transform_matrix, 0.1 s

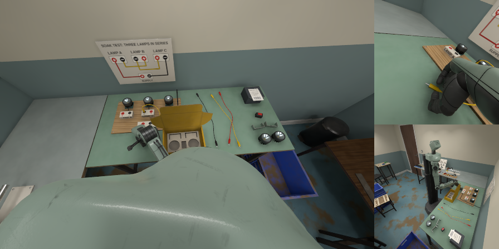R 304 405 3, -14 9 -99, 58 82 -1, 14, tips 22 32 129, 23 77 131, 8 53 89, -13 48 80. Base. Camera 94 21 755, 48 15 -86, 31 -95 0
matrix: -0.805 0.575 -0.144 0.304 0.568 0.818 0.094 0.405 0.172 -0.006 -0.985 0.003; gripper: 0.014; thumb: 0.022 0.032 0.129; index: 0.023 0.077 0.131; middle: 0.008 0.053 0.089; ring: -0.013 0.048 0.080
base: 0.000 0.000 0.000

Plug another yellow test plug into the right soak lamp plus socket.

matrix: -0.808 0.572 -0.144 0.304 0.564 0.820 0.093 0.405 0.171 -0.006 -0.985 -0.006; gripper: 0.008; thumb: 0.022 0.036 0.129; index: 0.024 0.072 0.131; middle: 0.008 0.053 0.090
